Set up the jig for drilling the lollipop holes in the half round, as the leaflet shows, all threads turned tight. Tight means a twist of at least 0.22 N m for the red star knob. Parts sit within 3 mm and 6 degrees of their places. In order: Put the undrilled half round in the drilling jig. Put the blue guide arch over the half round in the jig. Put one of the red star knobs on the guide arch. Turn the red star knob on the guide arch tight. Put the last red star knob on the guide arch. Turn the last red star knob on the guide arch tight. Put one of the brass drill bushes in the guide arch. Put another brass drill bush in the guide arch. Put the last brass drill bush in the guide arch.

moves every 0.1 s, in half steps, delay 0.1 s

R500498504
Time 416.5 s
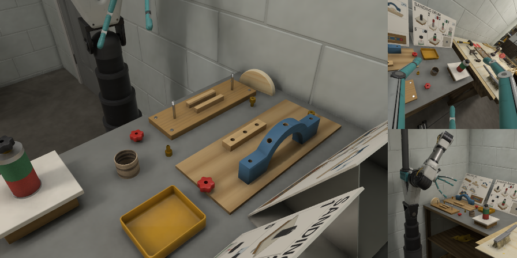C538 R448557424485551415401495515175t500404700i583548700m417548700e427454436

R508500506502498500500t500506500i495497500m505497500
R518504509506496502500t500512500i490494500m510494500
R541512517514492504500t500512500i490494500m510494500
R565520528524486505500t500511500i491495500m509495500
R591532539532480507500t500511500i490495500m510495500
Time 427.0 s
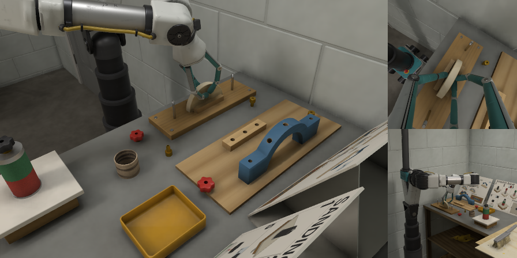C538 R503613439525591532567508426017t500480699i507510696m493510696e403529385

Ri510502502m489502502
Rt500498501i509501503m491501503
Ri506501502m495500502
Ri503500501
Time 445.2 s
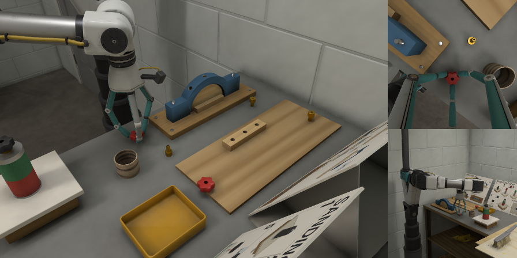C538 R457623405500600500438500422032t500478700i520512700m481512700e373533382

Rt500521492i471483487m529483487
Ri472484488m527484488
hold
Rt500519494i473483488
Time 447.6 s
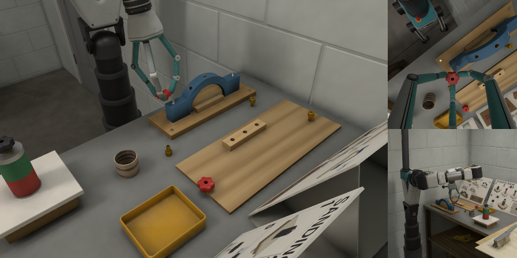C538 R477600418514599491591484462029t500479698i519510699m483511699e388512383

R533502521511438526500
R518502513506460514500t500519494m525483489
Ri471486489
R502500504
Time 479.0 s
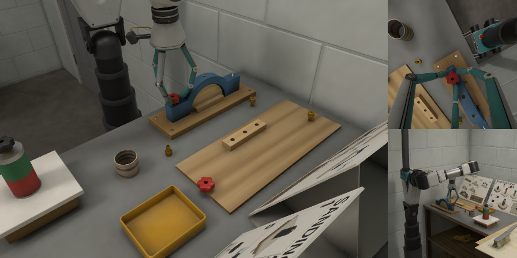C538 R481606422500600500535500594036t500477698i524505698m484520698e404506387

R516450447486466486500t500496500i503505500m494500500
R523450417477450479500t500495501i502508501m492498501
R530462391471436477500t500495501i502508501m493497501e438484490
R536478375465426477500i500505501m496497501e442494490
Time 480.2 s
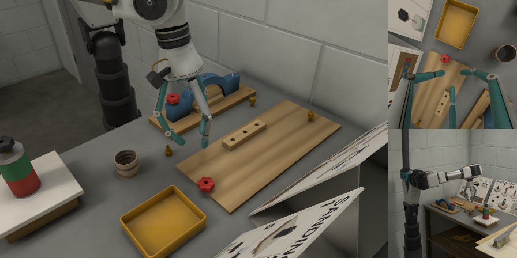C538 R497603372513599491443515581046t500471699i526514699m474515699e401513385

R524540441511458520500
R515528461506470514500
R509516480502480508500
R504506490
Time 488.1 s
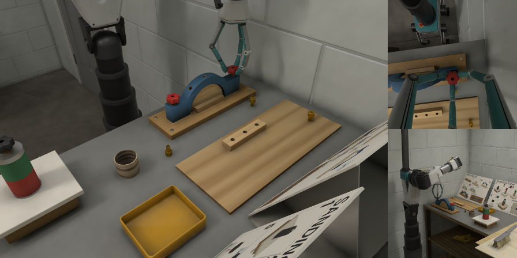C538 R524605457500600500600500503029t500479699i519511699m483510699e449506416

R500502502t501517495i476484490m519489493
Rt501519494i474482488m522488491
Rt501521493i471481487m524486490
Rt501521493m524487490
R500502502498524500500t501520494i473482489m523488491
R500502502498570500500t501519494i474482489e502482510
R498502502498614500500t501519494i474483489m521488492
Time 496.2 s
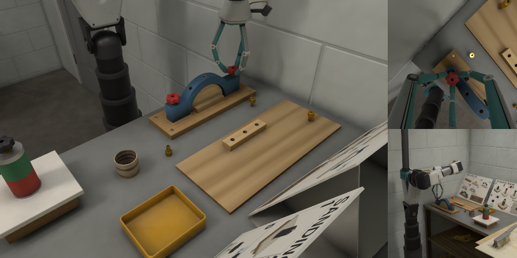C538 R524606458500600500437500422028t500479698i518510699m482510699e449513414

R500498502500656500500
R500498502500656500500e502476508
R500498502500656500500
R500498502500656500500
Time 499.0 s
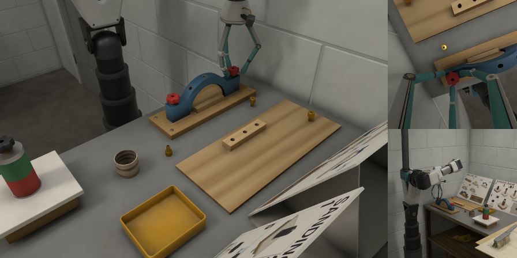C538 R524606458500600501400500508043t500472699i524514699m476514699e449510415

R500498504500344500500
R500498502500344500500
R500498502500344500500
R500498502500344500500
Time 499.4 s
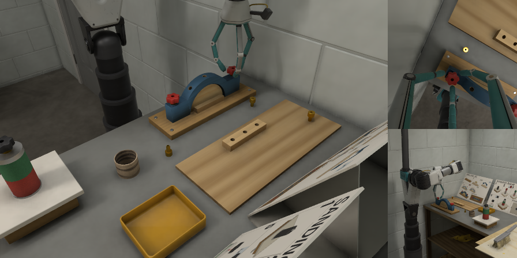C538 R524606458499600500428500430043t500472699i524514699m476514699e449513415

R500498502500344500500
R498498502500344500500
R500498502500342500500
R498498502500342500500
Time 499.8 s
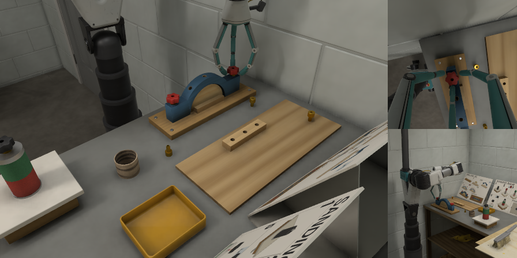C538 R524606458500600500506500400043t500472699i524514699m476514699e449516414

R500498502500342500500e500510498
R500498504500344500500
R500500502500344500500
R498498502500352500500t500502500i498499500m502499500
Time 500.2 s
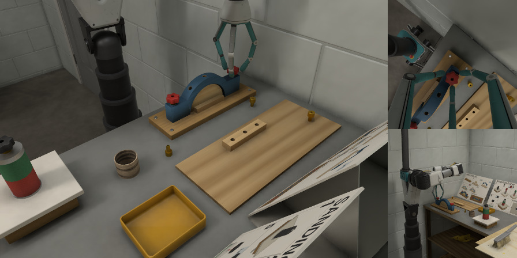C538 R524606458500600500579500439043t500472699i524514699m476514699e449518413

R498500502500388500500t500507500i493496500m507496500
R500498502500432500500t500511500i490494500m510494500
R500498502500468500500t500502500i497498500m503498500
Rt500507497i490493496m510495496
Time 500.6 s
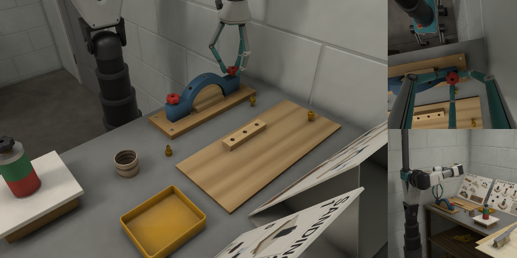C538 R524606458500600500600500502031t500478699i519512700m481511700e448520413

Rt500514495i482488492m519490492
Rt500518494i477486490m524488491
hold
hold
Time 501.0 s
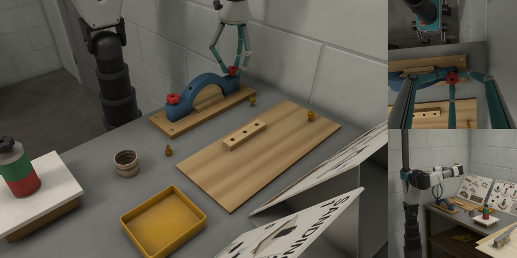C538 R524606458500600500600500508029t500479698i518511699m482510699e448520412

R500498502500548500500i478486491
R500498502500596500500
R500498504500636500500
R500498504500650500500i476488491m520487492
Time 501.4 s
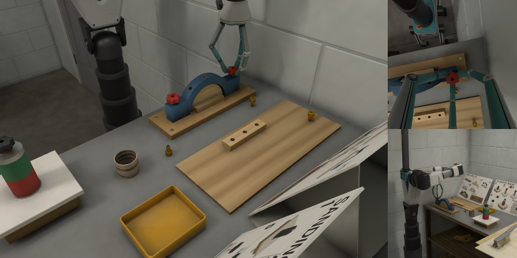C538 R524606458500600500600500497028t500479698i518510699m483511699e448520413

R500498504500654500500e504484506
R500498504500656500500
R500498504500656500500
R500498504500658500500
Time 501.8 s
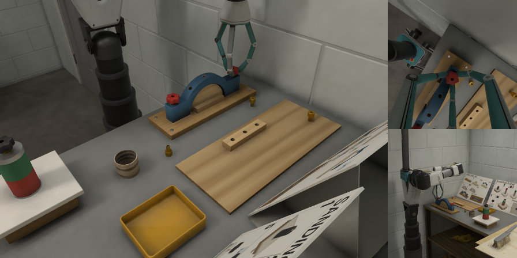C538 R524606458500600500559500419028t500479698i518510699m483510699e449517413

R500498502500658500500
R502498502500658500500
R502498502500656500500
R502498502500656500500
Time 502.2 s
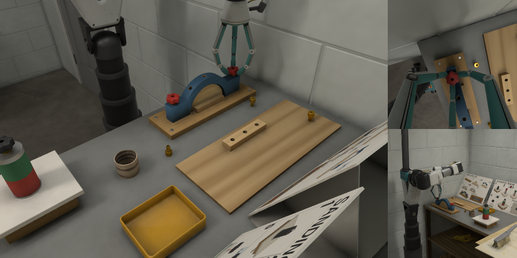C538 R524606458500600500477500403028t500479698i518510699m483510699e449515414

R502498502500656500500i477488491m521486491e500478506
R502498502500658500500
R502498502500658500500
R500498502500658500500
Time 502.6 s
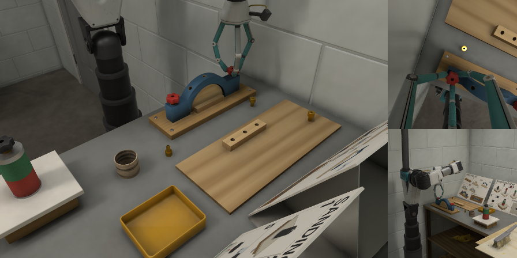C538 R524606458500600500412500453028t500479698i517511699m482510699e449512415

R500498502500656500500
R500498502500656500500
R500498502500656500500
R500498502500656500500e502470512
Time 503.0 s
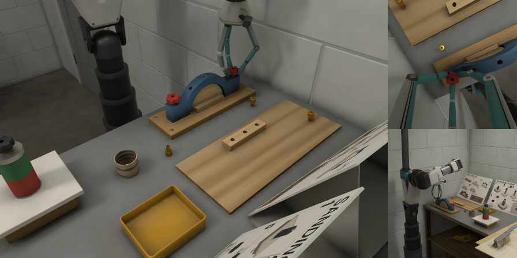C538 R524606458500600501407500536028t500479698i518511699m482510699e449509415

R500498502500658500500
R500498502500658500500
R500498502500658500500
R500498502500656500500
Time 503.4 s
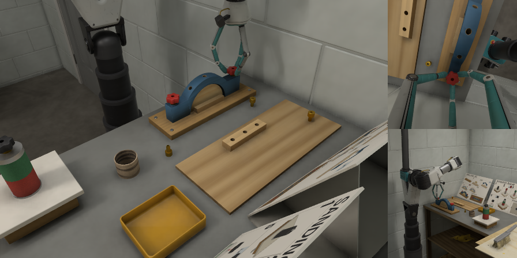C538 R524606458501600501467500594028t500479698i518510699m483510699e450504417

R500498502500656502500
R500498502500650502500t500512497i482490494m516490494
R500498502500612500500t500504499i494497498m506496498
R500498502500562500500t500499500i500501500m499500500
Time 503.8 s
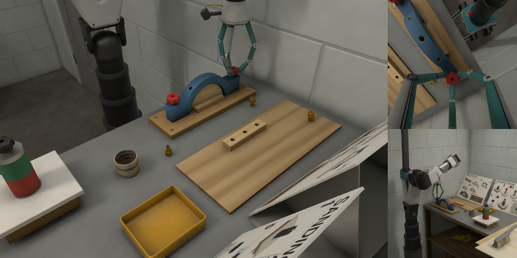C538 R524606458500600500549500587028t500479698i518510699m483510699e451499420

R500498502500484500500i501501500m499501500
R500498502500418500500t500499500i501501500m498501500
R500498502500372500500t500498500i501501500m498501500
R500498500500352500500t500497500i503501500m498501500
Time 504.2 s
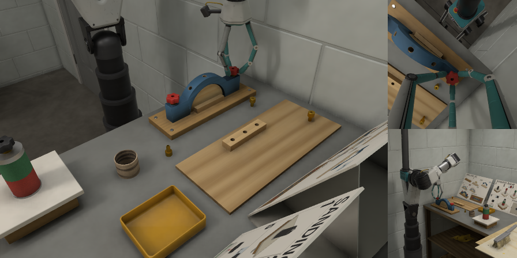C538 R524606458500600500558500581033t500476698i520512699m481511699e451499421

R498498502500346500500i502501500m498501500
R498498502500344500500i503502500m497502500
R500498502500344500500t500499500
R500498502500344500500t500499501m498501500
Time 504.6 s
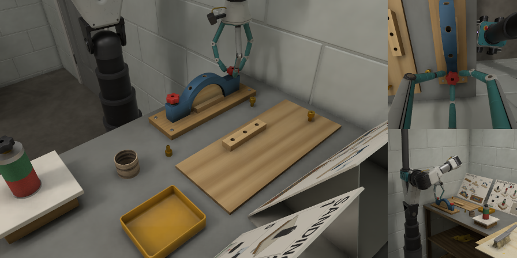C538 R524606458500600501480499598039t500474698i523513699m478513699e450504418

R500498502500344500500t500499501i501500500
R500498502500342498500t500499501
R498498502500342498500e500520494
R500498502500344498500
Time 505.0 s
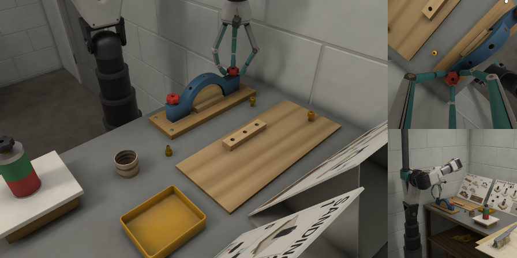C538 R524606458499600501413499549043t500472700i524514699m476514699e450509416

R498500502498344500500
R500500502498344500500
R500500502500344500500
R500498502500344500500
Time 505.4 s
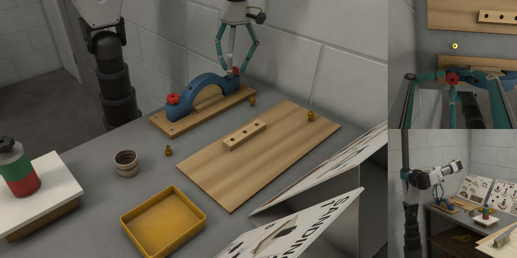C538 R524606458499600500406500466043t500472700i524514699m476514699e449512415

R498498504500344500500
R500498504500342500500
R500498502500342500500
R500498502500342500500
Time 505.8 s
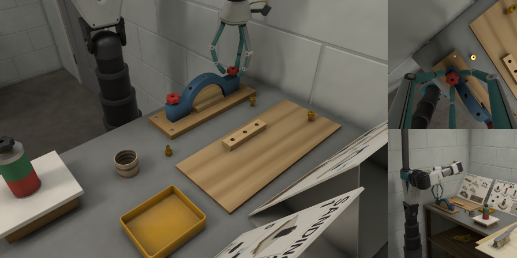C538 R524606458500600500464500407043t500472700i524514699m476514699e449515414

R500498502500344500500
R498498502500344500500
R498498502500344500500
R498498502500344500500e500508498
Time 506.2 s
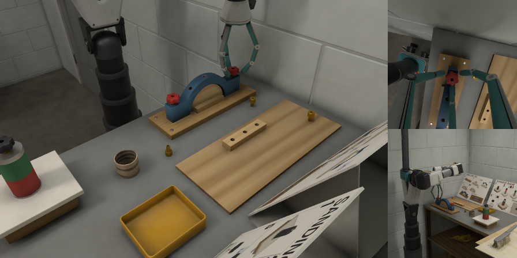C538 R524606458500600500547500412043t500472700i524514699m476514699e449518413

R500500502500344500500
R500498502500350500500t500503500i498499500m501499501
R500498502500388500500t500509500i493496500m506496501
R500498502500430500500t500507500i494497500
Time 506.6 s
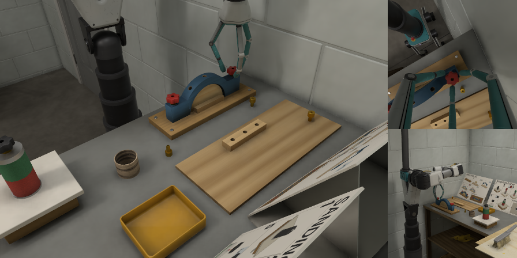C538 R524606458500600500597500477042t500473700i524514699m476514699e449519413

Rt500506498i492496498m508496498
Rt500512496i486491495m514493495
Rt500518494i478486491m522488491
Rt500518494i478486491m522488491
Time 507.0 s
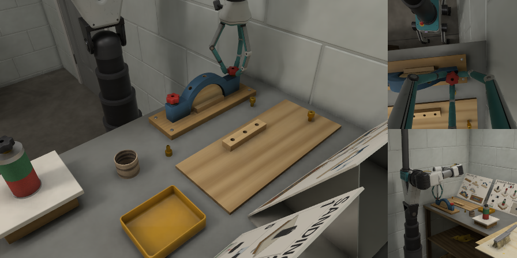C538 R524606458500600500600500507030t500478699i518511699m481510699e448520413

Rt500518494
hold
hold
Ri479486491
R500496504
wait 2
R502496504500548500500
R502496504500596500500
R502496504500636500500
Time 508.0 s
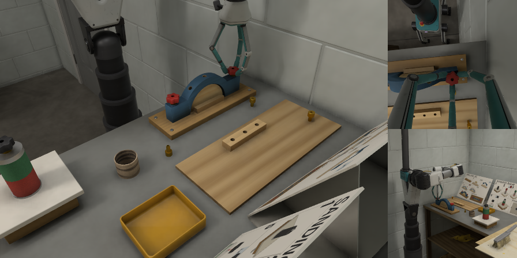C538 R524606458500600500600500503029t500479699i518510699m482510699e448520413

R500496504498650500500
R500496504498654500500
R502496504500656500500e502484504
R502496504500656500500
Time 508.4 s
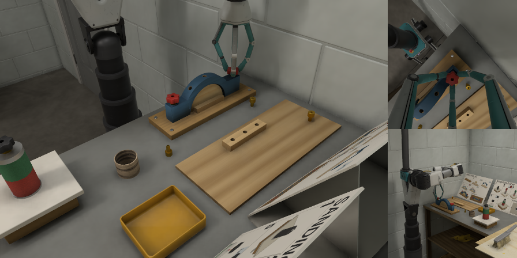C538 R524606458500600500575500433029t500479699i518510699m482511699e449519413

R502496504500658500500
R502496504500658500500
R502496502500658500500
R502496502500656498500i479485491m521486491
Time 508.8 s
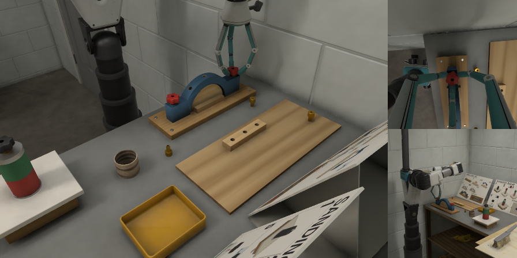C538 R524606458499600500499500400029t500480699i518511699m482511699e449516414

R502496502498656500500
R500496504498656500500
R502496504500658500500
R502496502500658500500e500474506
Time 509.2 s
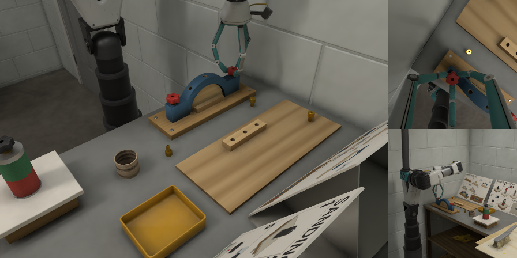C538 R524606458499600500424499435029t500480699i518510699m482511699e449514415

R502496502500658500500
R500496502500656500500
R500496504498656500500
R500496502500656500500
